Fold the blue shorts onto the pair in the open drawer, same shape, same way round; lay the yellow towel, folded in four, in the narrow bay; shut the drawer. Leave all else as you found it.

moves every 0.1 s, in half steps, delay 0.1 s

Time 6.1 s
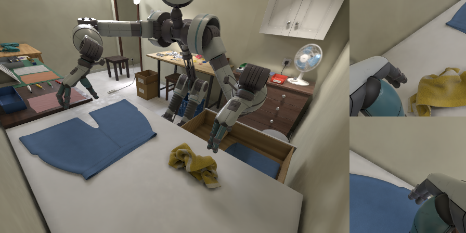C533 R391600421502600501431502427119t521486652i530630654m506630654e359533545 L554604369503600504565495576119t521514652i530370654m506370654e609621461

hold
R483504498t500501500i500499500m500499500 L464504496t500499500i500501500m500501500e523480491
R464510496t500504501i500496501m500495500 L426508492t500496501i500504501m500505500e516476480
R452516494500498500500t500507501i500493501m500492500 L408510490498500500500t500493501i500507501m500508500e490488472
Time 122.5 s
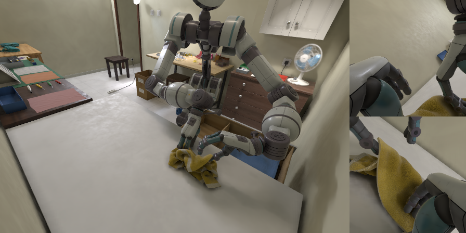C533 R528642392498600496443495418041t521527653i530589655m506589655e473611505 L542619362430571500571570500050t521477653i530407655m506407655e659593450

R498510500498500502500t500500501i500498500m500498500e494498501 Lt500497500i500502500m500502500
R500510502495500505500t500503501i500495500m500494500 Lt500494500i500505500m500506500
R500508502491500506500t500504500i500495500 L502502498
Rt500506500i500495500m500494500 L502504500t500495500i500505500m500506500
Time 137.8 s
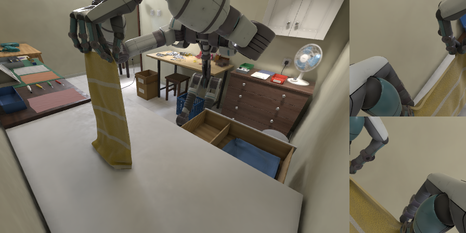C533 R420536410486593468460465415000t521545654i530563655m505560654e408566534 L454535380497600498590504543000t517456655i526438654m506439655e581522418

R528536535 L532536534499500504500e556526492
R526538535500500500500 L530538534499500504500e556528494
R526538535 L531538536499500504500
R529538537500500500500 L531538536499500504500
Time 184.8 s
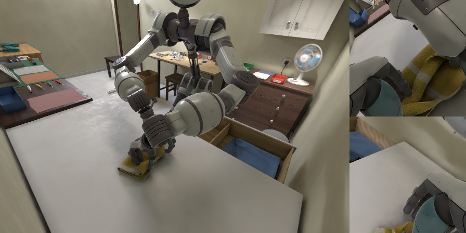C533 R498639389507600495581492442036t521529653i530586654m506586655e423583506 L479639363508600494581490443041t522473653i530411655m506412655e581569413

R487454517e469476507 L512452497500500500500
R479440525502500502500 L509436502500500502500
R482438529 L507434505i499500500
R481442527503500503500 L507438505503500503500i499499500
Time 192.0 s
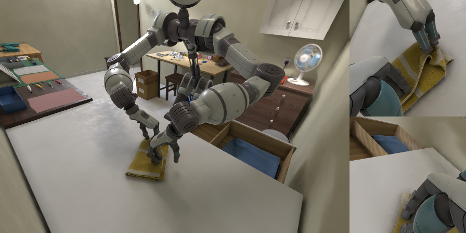C533 R478640404500600499595499469008t521544652i530572654m506573654e412581512 L502638368523597494594476477060t521483653i530402655m506402655e607560418

L507504496
Lm500499500
Rm500501500
hold
hold
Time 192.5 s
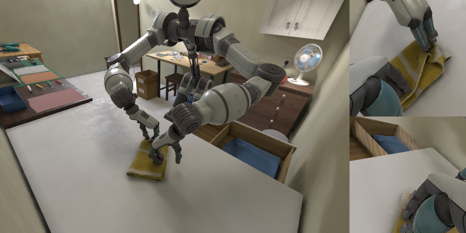C533 R478640404500600499595499469008t521544652i530572654m506573654e412581512 L504638368523597494594476477060t521483653i530402655m506402655e609560418

L509502496
L519502494
L525502492
L521500493
L509490496
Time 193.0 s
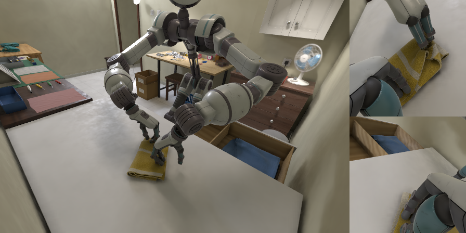C533 R478640404500600499595499469008t521544652i530572654m506573654e412581512 L507638367523597494594476477060t521483653i530402655m506401655e611560419

L495480497m500501500
L487474497
L483476498
L477486499
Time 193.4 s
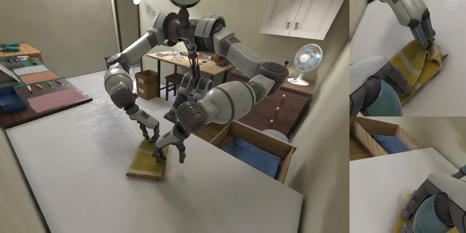C533 R478640404500600499595500469008t521544652i530572654m506573654e412581512 L507635366523597494594476477060t521483653i530402655m506402655e611559419

L471498500
L467506499
L465506500
L465504500
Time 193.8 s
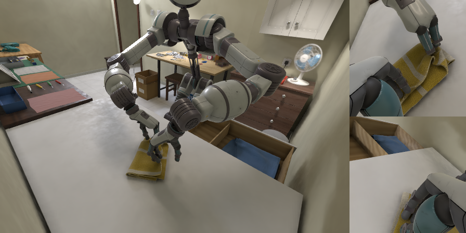C533 R478640404500600499595500469008t521544652i530572654m506573654e412581512 L502633366523597494594476477060t521483653i530402655m506402655e607560417

L465504500e471502490
L465504500
L467504499
L478512501
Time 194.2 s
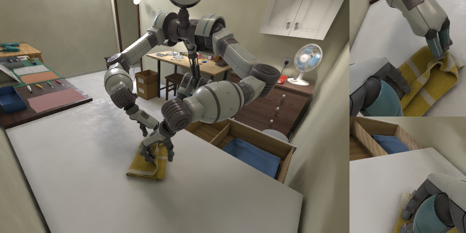C533 R478640404500600499595500469008t521544652i530572654m506573654e412581512 L495634366524597494594476477060t521483653i530402655m506402655e601560416

L492516500
L500520498
L500520498
L498520500
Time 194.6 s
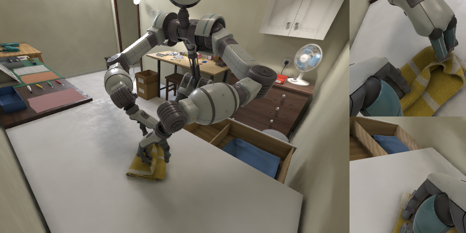C533 R478640404500600499595500469008t521544652i530572654m506573654e412581512 L492637366524597494594476477060t521483653i530402655m506402655e598562415

L498518500
L498514500i500499500
Lm500499500
Lm500498500
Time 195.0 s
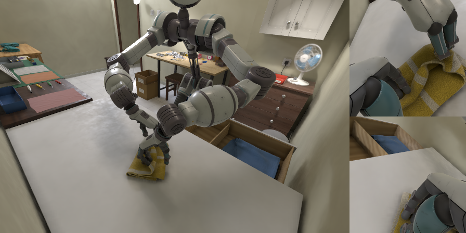C533 R478640404500600499595500469008t521544652i530572654m506573654e412581512 L492639366523597494594476477059t521483653i530404654m506403654e598563415

Li501497500
R498508500502500498500 Li501496501
R497502495497498488500 Lm500497501
R495494489492496475500
R495490487491494467500 L500506498i500496501
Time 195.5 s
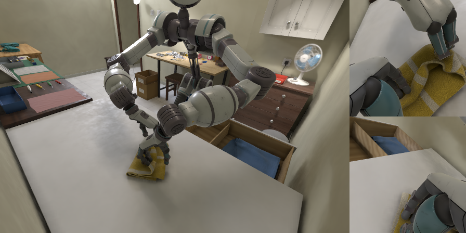C533 R478640403503600499595496469008t522544653i530572654m506573654e412582513 L492639366523597494594477477059t521483653i530404655m506403654e598563415

R495488485491496469500 Li500495500
R504492483496498480500t500499500
R514498481498498492500
R520502479 Li500495500
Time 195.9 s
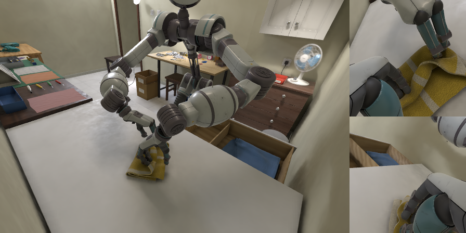C533 R478637400523597494593477473010t522543653i530572654m506574654e415588515 L492639366523597495594477477060t521483653i530403654m506402655e598563415

R518504482 Li500495500
R517502482
R517502482 Li500495501
R519502484
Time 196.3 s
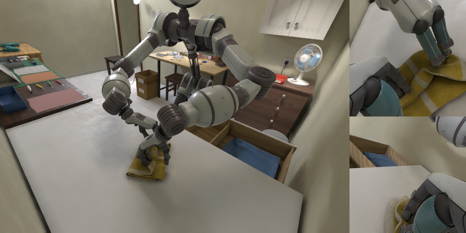C533 R482638397523597494593476474010t522542653i530572654m506574654e419588511 L492639366523597495594477477060t521483653i530402654m506401655e598563415

R522504487e512496489
R523506491e508496490 Lm499499500
R521504491
R523504491
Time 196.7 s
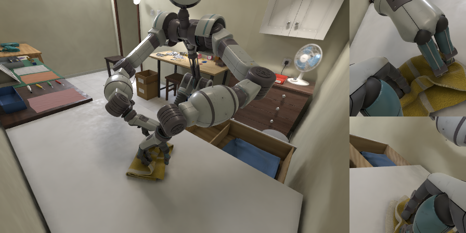C533 R486638394523597494593476473011t522542653i530572654m506574654e422587508 L492639366523597495594477477060t521483653i530402655m506401655e598564415

R523504491
R523506495 L500508500m500499500
R521506502
R522506505 Li501495500
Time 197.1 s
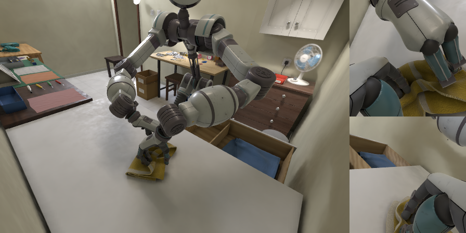C533 R491638393523597494593476473011t522542653i530572654m506574654e425587506 L492639366523597495594477477060t521483653i530402655m505401654e598564415

R522506505
R522504505 Li501494500
R522504505
R521504510 Lm501500500
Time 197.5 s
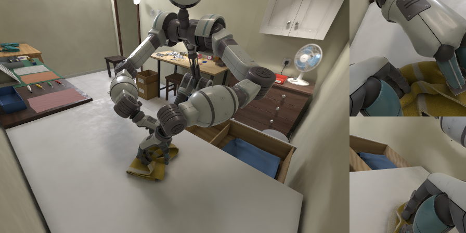C533 R495639394523597493593476473011t522542653i530572654m506574654e425588507 L492639366523597494594477477060t521483653i530402655m506401654e598564415

R518504515t500501500
R516504517
R514506517
R515506519e488504513 Lm499501500
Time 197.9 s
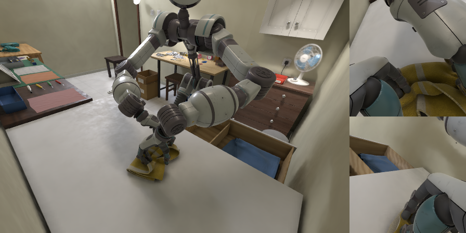C533 R499639397523597493593476473010t521542653i530572654m506574654e425590508 L492639366523597495594477477061t521483653i530402655m506401654e598564415

R515506519t501500500 Li500495500
R516504519
R516506517
R508506510 Li499494501
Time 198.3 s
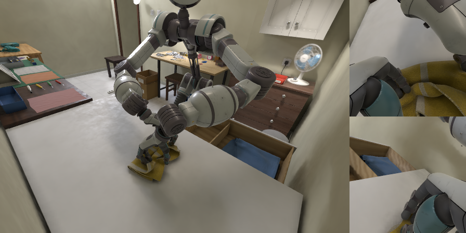C533 R502639400523597493593476473010t520542653i530572654m506574654e423591510 L492639366523597495594477477060t521483653i530402654m506401654e598564415

R503506505
Lm500501501
hold
R500502500i500501500 L500504498i500494500
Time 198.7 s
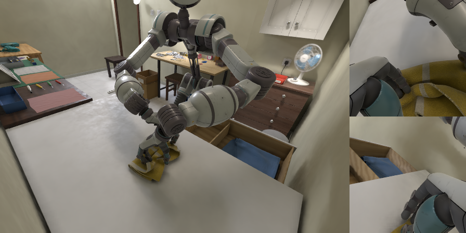C533 R503639402523597493593476474010t519542653i530572654m506574654e422591511 L492639367523597495594477476060t521483653i530402655m506402655e598564415

R500486500t502495501i500505501m500504501 L500488498
R500466500t502488501i500513501m500512501 L500470498
R500454500t502484500i500516500m500514500 L500456498498500498500
R498452498500502500500i500513500m500512500 L500452500i500499500m500500499
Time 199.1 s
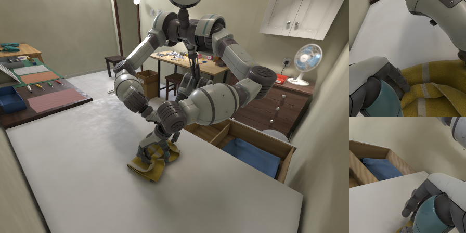C533 R504635402523597493593476473026t521535654i530581655m506581655e421590511 L492635366523597494594476476062t521483653i530397655m506402655e598563415

R488460492502512502500e479472498 L502460491500498502500i500504500e505480497
R474468485505524505500t500497500m500503500 L504472481501498504500i500505500
R469474482506530507500 L507480474501498506500
R467474481506530507500 L507482476501498506500
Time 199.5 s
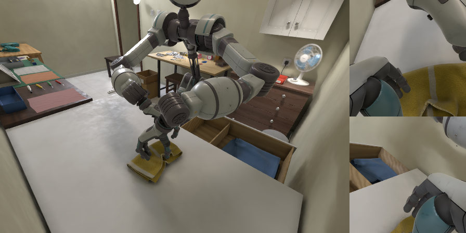C533 R500627400520598493590479462044t521526653i530591655m506590655e417585511 L492627364522597494595478477061t521483653i530401655m506402654e599559415

R469474480506530507500 L507478476501496506500
R467472481506530509500 L505478478501496506500
R467474483506530509500 L505480478501498506500
R467474481506530509500 L507480476501498506500
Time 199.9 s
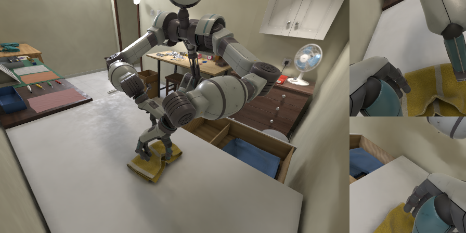C533 R493621396513599494581486443045t521525653i530591655m506591655e412578511 L493623359517598496596482479060t521483653i530401655m506402654e600558415

R469476482506530507500 L507478476501498506500
R469474480506530507500 L507480476501496506500
R469474480506530509500e486458493 L505480476501496506500
R469472480504530509500 L505478476501498506500
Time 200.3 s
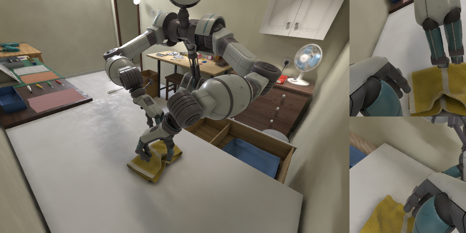C533 R486616392507600497567493426045t521525653i530591655m506591655e409572510 L494619354513599497597487481060t521483653i530401655m506402654e600557414

R467472481504530509500 L505478476501498506500
R469476482506526507500 L505482478501498506500
R481484488503516505500 L503490485
L503496493
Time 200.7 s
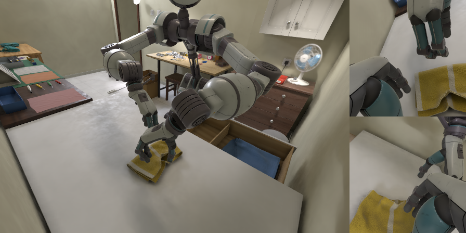C533 R479610388501600500551499414045t521525653i530591655m506591655e407564508 L495614349509600498598491482060t521483653i530401655m506402654e599557414

hold
R500498500500500500500
hold
hold
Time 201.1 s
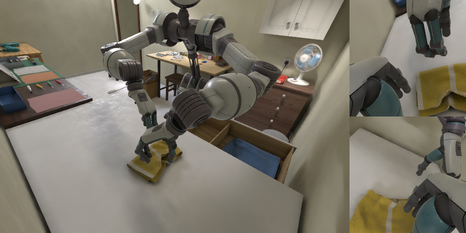C533 R479610388500600500550500413045t521525653i530591655m506591655e407563508 L495614349509600498598491482060t521483653i530401655m506402654e599557414

L500500502
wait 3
R511512514498492498500t500499500i499502500m500502500 L475510516500512502500t500497500i500504500m500503500
R523524528498484498500 L450518532500526502500t500495500i500505500m500505500e461508490
R527532537497482497500i500501500 L435522539500532502500i500505500
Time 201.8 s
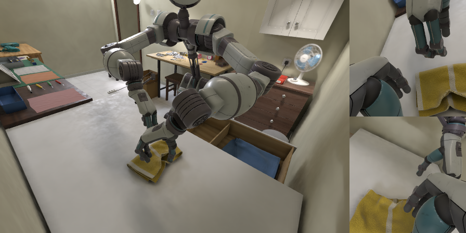C533 R480611389500600499552499414046t521525653i530591655m506591655e407563508 L494614350508600498598492480059t521482653i530402655m506403654e599557414

R524528536497482497500 L434518535500532502500t500501500i500501500m500499500
R526528535495480497500e492522518 L436522537503532503500t500496499i500504499m500501500
R530530532495480497500e493522516 L439522538502532502500t500499500i500501500
R524538525495482495500e499530515 L445530541500528500500i500502500m500501500
